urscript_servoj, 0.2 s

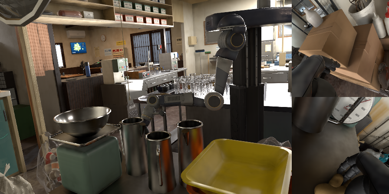R joints 92 24 23 66 20 -64 -54, 26 -689 17, 0 0 -100, 41 -91 0, 45, tips 15 8 125, 21 77 126, 3 59 127, -13 84 121, -28 58 109. L joints -7 96 -59 79 49 -113 68, 487 -83 465, 0 0 -100, -100 0 0, 96, tips 15 12 123, 21 -106 124, 4 -106 125, -13 -107 122, -28 -104 102. Torso joints 679. Camera 1106 -821 482, -97 16 -19, 18 98 -9
servoj([1.6071, 0.4139, 0.3985, 1.1455, 0.3560, -1.1115, -0.9478]) # right
rq_move(136) # right
set_thumb([0.015, 0.008, 0.125]) # right
set_index([0.021, 0.077, 0.126]) # right
set_middle([0.003, 0.059, 0.127]) # right
set_ring([-0.013, 0.084, 0.121]) # right
set_little([-0.028, 0.058, 0.109]) # right
servoj([-0.1181, 1.6712, -1.0385, 1.3770, 0.8630, -1.9695, 1.1918]) # left
rq_move(0) # left
set_thumb([0.015, 0.012, 0.123]) # left
set_index([0.021, -0.106, 0.124]) # left
set_middle([0.004, -0.106, 0.125]) # left
set_ring([-0.013, -0.107, 0.122]) # left
set_little([-0.028, -0.104, 0.102]) # left
set_torso([0.679])

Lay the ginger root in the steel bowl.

rq_move(178) # right
set_thumb([0.015, 0.015, 0.124]) # right
set_index([0.021, 0.073, 0.125]) # right
set_middle([0.004, 0.054, 0.124]) # right
set_little([-0.028, 0.062, 0.109]) # right
